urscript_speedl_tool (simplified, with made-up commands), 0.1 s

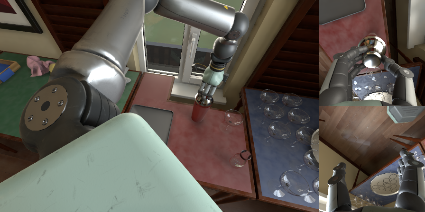R 625 403 -269, 0 100 0, -62 0 79, 126, tips 0 -75 145, 23 74 147, 0 74 147, -23 74 147. L 221 521 467, -1 100 0, 53 1 85, 41, tips 0 30 144, 23 -19 146, 0 -29 146, -23 -17 146. Base. Head 52 53. Camera 1484, 0 80 60, 100 0 0

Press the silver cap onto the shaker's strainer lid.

right: speedl(in_tool([0.000, 0.000, 0.000, 0.00, 0.00, 0.00]), a=5)
right: rq_move(0)
right: set_thumb([0.000, 0.000, 0.000])
right: set_index([0.000, 0.000, 0.000])
right: set_middle([0.000, 0.000, 0.000])
right: set_ring([0.000, 0.000, 0.000])
left: speedl(in_tool([0.000, 0.000, 0.000, 0.00, 0.00, 0.00]), a=5)
left: rq_move(202)
left: set_thumb([0.000, 0.000, 0.000])
left: set_index([0.000, 0.000, 0.000])
left: set_middle([0.000, 0.000, 0.000])
left: set_ring([0.000, 0.000, 0.000])
set_base([0.000, 0.000, 0.00])
set_head([0.00, 0.00])
